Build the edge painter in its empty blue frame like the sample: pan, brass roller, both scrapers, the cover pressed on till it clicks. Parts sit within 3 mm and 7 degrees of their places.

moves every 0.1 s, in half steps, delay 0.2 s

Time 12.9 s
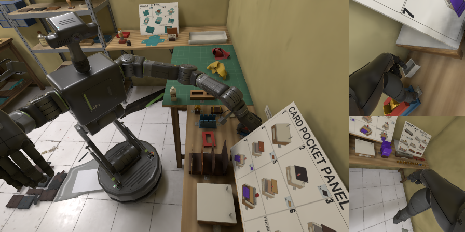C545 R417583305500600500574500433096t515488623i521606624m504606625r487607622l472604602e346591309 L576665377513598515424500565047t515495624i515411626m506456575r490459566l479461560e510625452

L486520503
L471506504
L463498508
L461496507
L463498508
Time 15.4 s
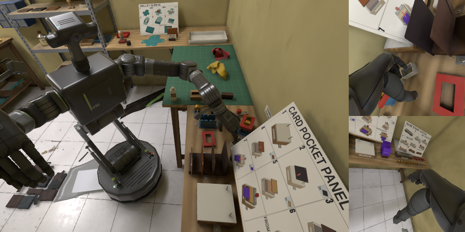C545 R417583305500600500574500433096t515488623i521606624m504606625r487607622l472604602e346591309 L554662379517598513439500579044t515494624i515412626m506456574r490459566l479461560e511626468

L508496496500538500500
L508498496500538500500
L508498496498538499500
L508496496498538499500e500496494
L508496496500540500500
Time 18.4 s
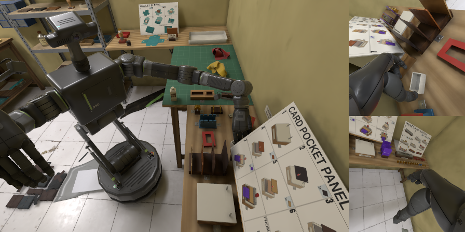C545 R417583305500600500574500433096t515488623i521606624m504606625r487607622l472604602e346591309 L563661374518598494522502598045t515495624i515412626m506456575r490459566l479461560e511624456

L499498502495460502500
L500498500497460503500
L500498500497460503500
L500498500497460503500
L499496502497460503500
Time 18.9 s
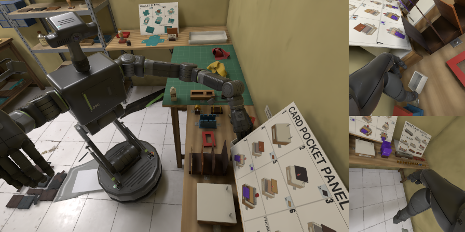C545 R417583305500600500574500433096t515488623i521606624m504606625r487607622l472604602e346591309 L564661374518598497488506599045t515495624i515412626m506456575r490459566l479461560e511626463

L499496502497460503500
L500496500495462502500
L500498500495462502500e502492501
L499498502497460503500
L499496502497460503500
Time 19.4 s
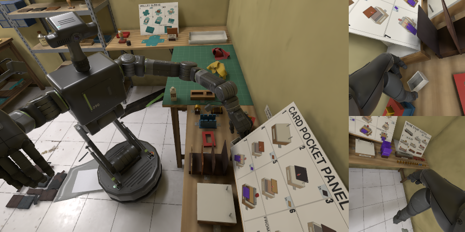C545 R417583305500600500574500433096t515488623i521606624m504606625r487607622l472604602e346591309 L564661374516599499455508589045t515495624i515412626m506456575r490459566l479461560e512625465

L499498502497460503500
L500498500497460503500
L500498500497460503500
L500498500497462503500
L499498502497462503500
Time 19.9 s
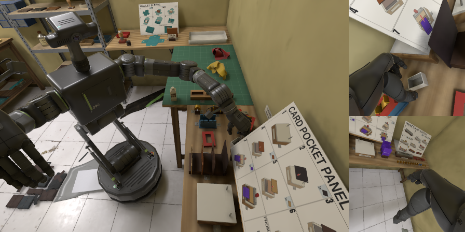C545 R417583305500600500574500433096t515488623i521606624m504606625r487607622l472604602e346591309 L564661374513599501428509569045t515495624i515412626m506456575r490459566l479461560e511625463

L499496502497460503500
L499496502499460502500
L501498503499460502500
L500498500497462503500
L499498502497462503500e495492466
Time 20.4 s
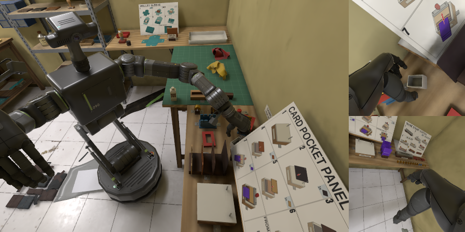C545 R417583305500600500574500433096t515488623i521606624m504606625r487607622l472604602e346591309 L564661374510599503409508541045t515495624i515412626m506456575r490459566l479461560e511625457

L499498502497460503500
L499498502497460503500
L501498503497460503500
L501498503497462503500
L499500502499462502500
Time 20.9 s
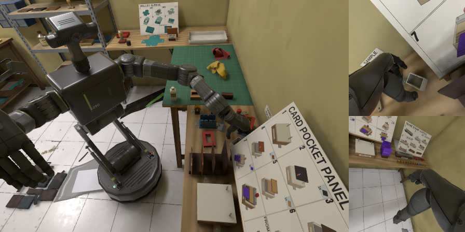C545 R417583305500600500574500433096t515488623i521606624m504606625r487607622l472604602e346591309 L564661374506600503400506508045t515495624i515412626m506456575r490459566l479461560e509624449

L499500502499460502500
L499500502497462503500
L501502503497466503500
L499502502497478501500
hold
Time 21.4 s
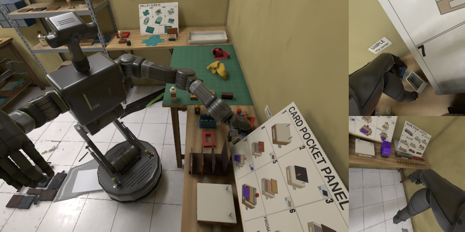C545 R417583305500600500574500433096t515488623i521606624m504606625r487607622l472604602e346591309 L564661374503600502403504478045t515495624i515412626m506456575r490459566l479461560e507623440

hold
hold
hold
L500502504499484502500
L502508505499468504500
L501514503499462504500
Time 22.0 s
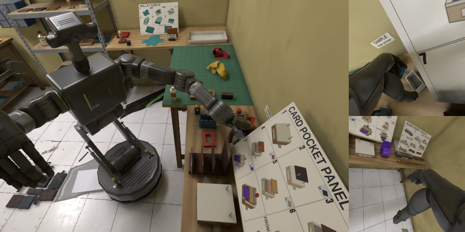C545 R417583305500600500574500433096t515488623i521606624m504606625r487607622l472604602e346591309 L564662374502600501405503468045t515495624i515412626m506456575r490459566l479461560e505623436

L501520503499466502500
L501528503499478502500
L499532504t500498500i500501500
L499524504t500495500i500504500
L500512504
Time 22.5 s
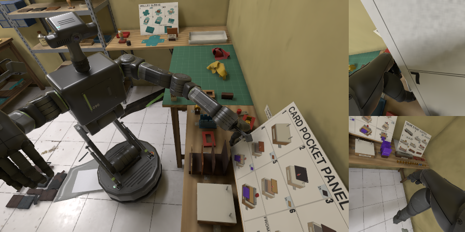C545 R417583305500600500574500433096t515488623i521606624m504606625r487607622l472604602e346591309 L565667374499600501417500445045t515495624i515412626m506456575r490459566l479461560e500623427

Lt500496500i500504500
Lt500496500i500504500
Li500504500
Lt500496500i500504500
Li500501500
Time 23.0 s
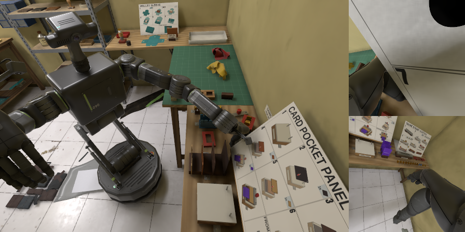C545 R417583305500600500574500433096t515488623i521606624m504606625r487607622l472604602e346591309 L565670374499600501417500445035t515488624i515419626m506456575r490459566l479461560e500624427

Lt500495500i500505500m500500499
Lt501489499i501512499m500500497r500500497l500500498
L499494504t501484498i501518497l500500497
L499476504t501484498m500500497
L497452503t501481497i502519497m500500497r499500497l501500497
L490426511498504499500i502518497m500500497e518468526
L480414525498512499500m500500497r500500497l501499498e533472555
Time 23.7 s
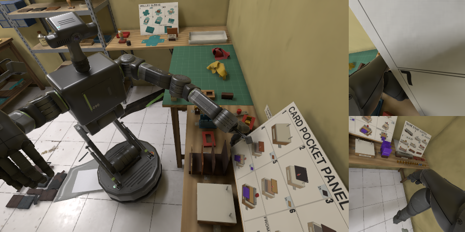C545 R417583305500600500574500433096t515488623i521606624m504606625r487607622l472604602e346591309 L565667374499600501417500445033t515487625i515421625m506456571r491459563l479461557e500623427

L468432541500520500500m500500497r500499497l500500498e543488586
L459460553500528500500
L451482563502532501500t501482497m500500497r500499497l500500498
L442490570501536503500
L436494575501538503500m500500497
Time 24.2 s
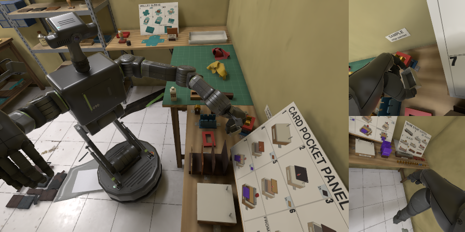C545 R417583305500600500574500433096t515488623i521606624m504606625r487607622l472604602e346591309 L557652384501600500408501460033t515486624i515421625m506456566r490459558l479461553e509620448

L435498578499540502500m500499498r499499499l500499499
L435500578499542502500e503508618
L435500578501542503500e496502616
L442502570501538503500e490498603
L452506555501530503500r500499499l500499499
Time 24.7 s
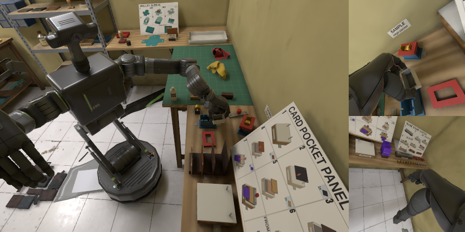C545 R417583305500600500574500433096t515488623i521606624m504606625r487607622l472604602e346591309 L542652402501600500400501493033t515487624i515421625m506455563r490458557l478459552e512623477

L467504537499520502500
L483502517
hold
hold
L499498502502500501500
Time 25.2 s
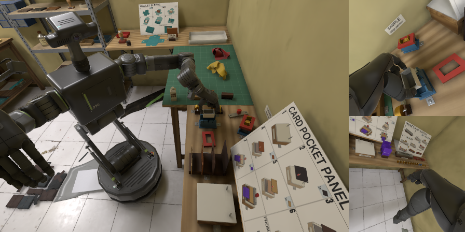C545 R417583305500600500574500433096t515488623i521606624m504606625r487607622l472604602e346591309 L535653410500600500400500508033t515487624i515421625m506455563r490457556l478459551e510624489

L499502502
L498506499502500501500
L499510497502502501500
L500510500
L499512502
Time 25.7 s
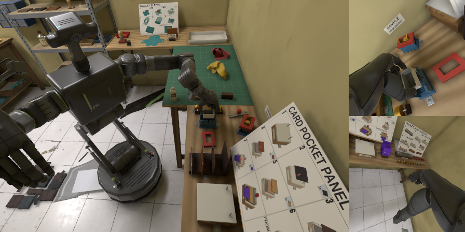C545 R417583305500600500574500433096t515488623i521606624m504606625r487607622l472604602e346591309 L535654409500600501400499508033t515487624i515421625m506455563r490457556l478459551e510624488

L499512502
L497510501
L497510501
L497510501
L499510502
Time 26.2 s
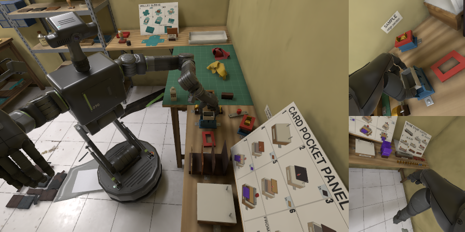C545 R417583305500600500574500433096t515488623i521606624m504606625r487607622l472604602e346591309 L535657409500600502400499509033t515487624i515421625m506455563r490457556l478459551e509625489

L499510502
L499510502
L497510501
L499510502
L500510500
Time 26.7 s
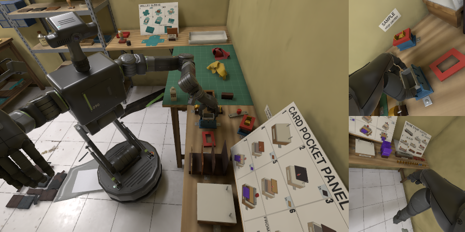C545 R417583305500600500574500433096t515488623i521606624m504606625r487607622l472604602e346591309 L535660410500600502400499509033t515487624i515421625m506455563r490457556l478459551e509626489

L500510500
L497510501
L497512501
L497510501
L499510502
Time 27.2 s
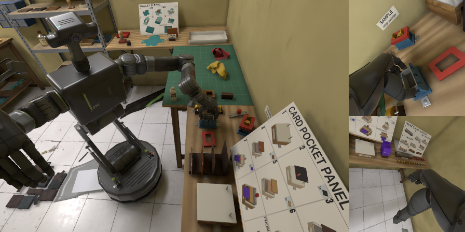C545 R417583305500600500574500433096t515488623i521606624m504606625r487607622l472604602e346591309 L535664409500600502400499509033t515487624i515421625m506455563r490457556l478459551e509628490

L499510502
L499510502
L497510501
L497510501
hold
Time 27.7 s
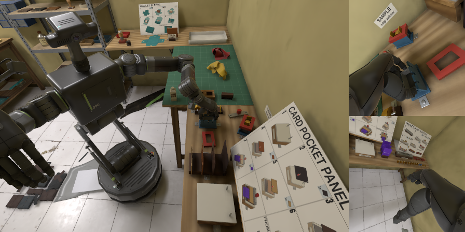C545 R417583305500600500574500433096t515488623i521606624m504606625r487607622l472604602e346591309 L535667409500600502400499509033t515487624i515421625m506455563r490457556l478459551e509629490

hold
hold
L500500500t500487498i501513498
L500502500t500496500i500504500
Lt500501500i500499500
Lt500501500i500498500
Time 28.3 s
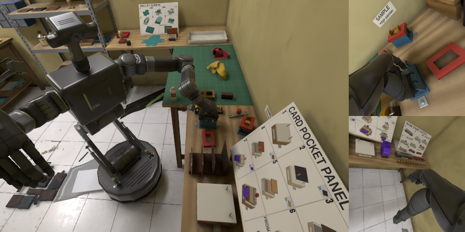C545 R417583305500600500574500433096t515488623i521606624m504606625r487607622l472604602e346591309 L535668409500600502400499509034t515487624i515421625m506455563r490457556l478459551e508629490

Lt500501500i500498500
Lt500502500i500498500
Lt500505500i500495500m500501502r500501502l500501501
L499494502m500501506r500502504l500501504
L499478502t500502500r500501503l500501503
L499460502m500500506r500501506l501501505
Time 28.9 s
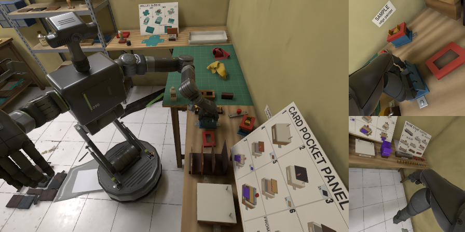C545 R417583305500600500574500433096t515488623i521606624m504606625r487607622l472604602e346591309 L535668409500600502400499509041t515492624i515416625m506456564r490458557l478459551e508629490

L497446501m500500505l501500503
L496442505t500497500i500503500m500500505r500501506l501501505e505474493
L484446531t500495500i500505500
L473458562
L461474588t500496500i500505500
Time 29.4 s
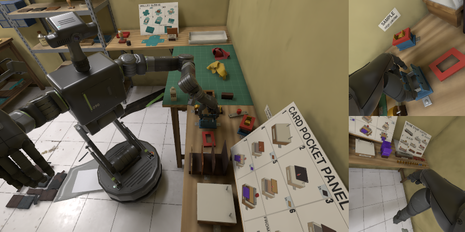C545 R417583305500600500574500433096t515488623i521606624m504606625r487607622l472604602e346591309 L535658410500600502400500509040t515491624i515415625m506457574r490460565l479461558e509625491

L458490595498498499500t500497500i500505500
L458510591t500497500
L463522576t500499500
L475532550t500493499i500507499m500500499r500500499l500500499
L488532527499500502500t500499500i500501500m501500500r501500500l501500500
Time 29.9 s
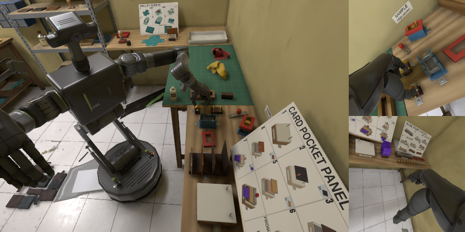C545 R417582305500600500574500433096t515488623i521606624m504606625r487607622l472604602e346591309 L526655430501600501400501508031t515486624i515423625m506456574r490460566l479461560e500620512

L496520511t500499500i500498500m500500501r501500500
Lm500500501r500500501l500500501
L498498499i500498500
L498498499r499500500
hold
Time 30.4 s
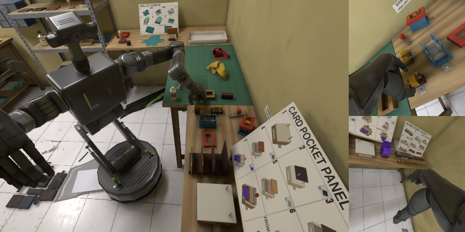C545 R417583305500600500574500433096t515488623i521606624m504606625r487607622l472604602e346591309 L523660436500600500400500508029t515483624i515423625m506457575r490460566l479461560e497619517

L500506500
L500522500500502500500
L498534499
L497534501
L497524501t500495500i500505500
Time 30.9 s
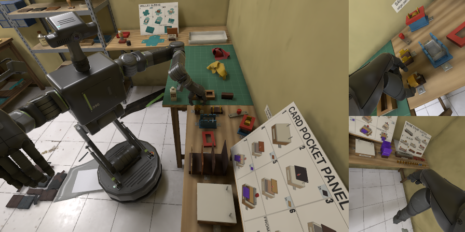C545 R417583305500600500574500433096t515488623i521606624m504606625r487607622l472604602e346591309 L523663435500600500400500509029t515483624i515423625m506457575r490460566l478461560e497620517

L499512502
L500506500i500505500
Lt500496500i500505500
Li500505500
Lt500497500i500505500
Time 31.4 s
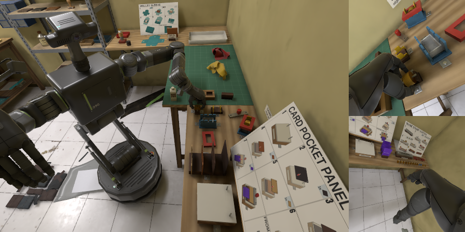C545 R417583305500600500574500433096t515488623i521606624m504606625r487607622l472604602e346591309 L523668435500600500400500509022t515479624i515428625m506457575r490460566l478461560e497621517

Li500503499m500500499
Lt501491498i501509498m500500497r500500498l501500498
Lt501485496i502515496r500500497l501500497
Lt501483496i502516496m500500497
L497488501t501483496i502517496m500500497r500500497l501500497
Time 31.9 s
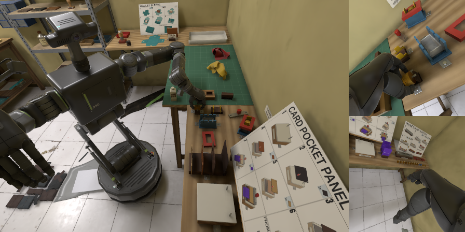C545 R417583305500600500574500433096t515488623i521606624m504606625r487607622l472604602e346591309 L523668435500600500400500509018t515477624i515431625m506456572r490460565l479461558e497621517

L497470501m500500497r500500497
L499446497m500500497l501500498
L503422491m500500497r500500497l500500498
L513422464e529496455
L528442429t502483496m500500497r500499497l500500498
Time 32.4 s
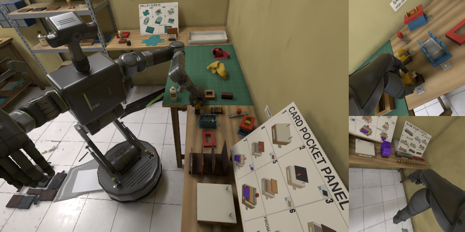C545 R417583305500600500574500433096t515488623i521606624m504606625r487607622l472604602e346591309 L524660435500600500400500509018t515476624i515431625m506456568r490460561l479461555e498620516

L540468402
L545490395m500500497r500499498l500499498
L538504409
L525514439499498497500
L512512466499498497500m500499499r500499499l500499499
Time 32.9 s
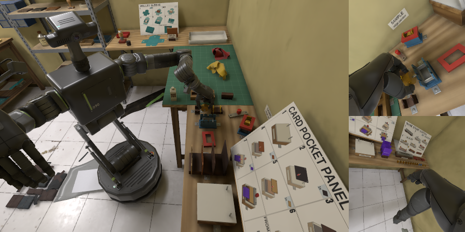C545 R417583305500600500574500433096t515488623i521606624m504606625r487607622l472604602e346591309 L533653414499600501400499509018t515476624i515431625m507456564r490459557l478460552e508624493

L504506489
hold
Lr499499499l500499500
hold
L500498500
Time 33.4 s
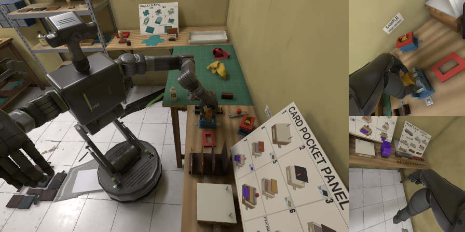C545 R417583305500600500574500433096t515488623i521606624m504606625r487607622l472604602e346591309 L535655409500600500400500508018t515476624i515431625m507455563r490458556l478458551e509625489

L500502500
L500506500503500499500
L501508503504500500500
L501508503
L499510502
L498510499
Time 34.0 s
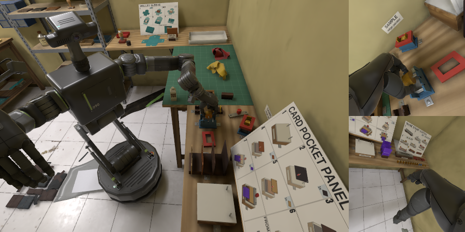C545 R417583305500600500574500433096t515488623i521606624m504606625r487607622l472604602e346591309 L535657409500600502400500508018t515476624i515431625m507455563r489458556l478458551e509626488

L498508499
L498508499
L497508501
L497510501
L499510502
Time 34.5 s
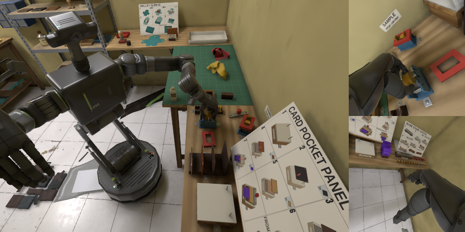C545 R417583305500600500574500433096t515488623i521606624m504606625r487607622l472604602e346591309 L535660409500600502400500508018t515476624i515431625m507455563r489458556l478458551e509627488

L499510502e501498503
L499508502
L499508502
L499506502
L499504502
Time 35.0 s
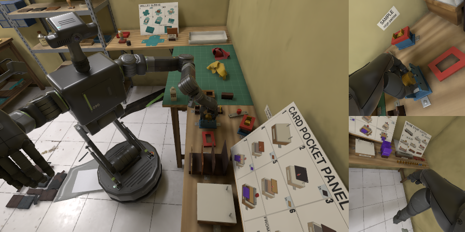C545 R417583305500600500574500433096t515488623i521606624m504606625r487607622l472604602e347591309 L535663409500600502400500508018t515477624i515431625m507455563r489458556l478458551e509627489

hold
hold
L499498502t501485497i502514496r500499500
L499502502t500494499i501506499
Lt500501500i500499500r500501500
Lt500501500r500501500
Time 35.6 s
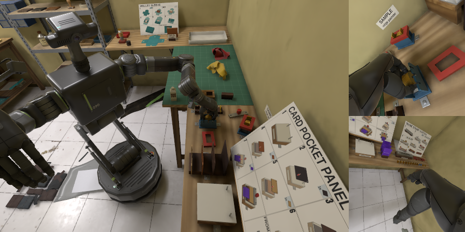C545 R417583305500600500574500433096t515488623i521606624m504606625r487607622l472604602e347591309 L535664409500600502400500508019t515477624i515432625m507455563r490457556l478458551e509628489

Lt500501500i500498500
Lt500502500i500497500
Lt500504500i500494500m500500501
L497498501t501506500i500491500m500501505r500502503l500500503
L497482501t501506500i500491500m500500506r500501506l501502505
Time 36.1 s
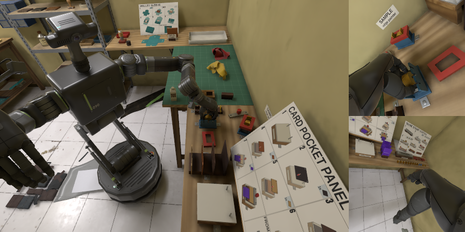C545 R417583305500600500574500433096t515488623i521606624m504606625r487607622l472604602e347591309 L535664409500600502400500508022t515480624i515430625m507455563r490458556l478458551e509628489

L500464504t500505500i499491500m500500506r500501505l501503504
L505450515t500501500i500497500m500500506l501502504
L512448532t500495500i500503500m500501506r500500505l501501504
L525460560t500489500i500509500
L535480585497500501500t500487500i500512500
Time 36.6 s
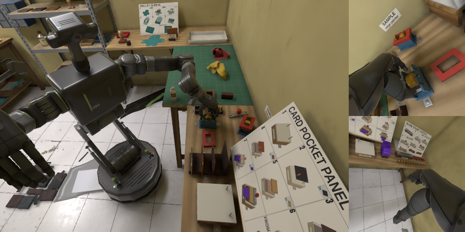C545 R417583305500600500574500433096t515488623i521606624m504606625r487607622l472604602e347591309 L536658411500600502400500508032t515486624i515420625m507456572r490460562l479461557e509625491

L539498596t500489500i500511500
L536506588i500508500
L526514563498500499500t500497499i500504499m500500499r500500499
L515518540t499500500i500501500m500499500r501500500
L506514517t500501500
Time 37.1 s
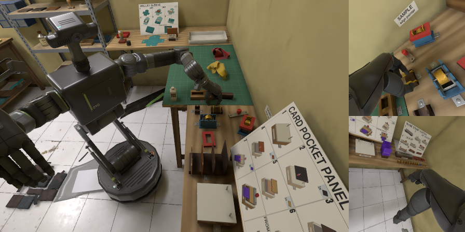C545 R417582305500600500574500433096t515488623i521606624m504606625r487607622l472604602e347591309 L544655430500600501400500508010t515471624i515435625m507457574r490460566l479461560e502621509

Lt500495499i501506499m500500499r500500499l500500499
Lt500499500i500501500m499500500r499500500l500499500
Lt500499500i500501500
Lt500494499i500505499m500500499r500500499l500500499
Lt500501500i500499500m500500501r500500501l500501500
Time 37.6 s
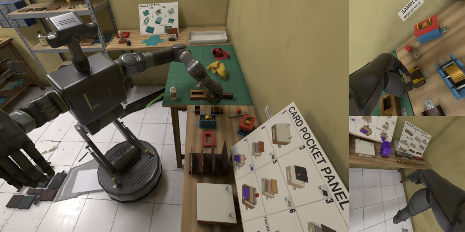C545 R417583305500600500574500433096t515488623i521606624m504606625r487607622l472604602e347591309 L546658434500600500400500508006t515468624i516438625m506456574r490460565l479461559e500621512

Lt500495499i500505499m500500499r500500499l500500499
Lt500502501i500498501m500500501r500500501l500500501
Lt500497500i500502500m500500499
Lt501491498i501508498m500500497r500500498l500500498
Lt500502501i500499501m500500501r500500501l501500500
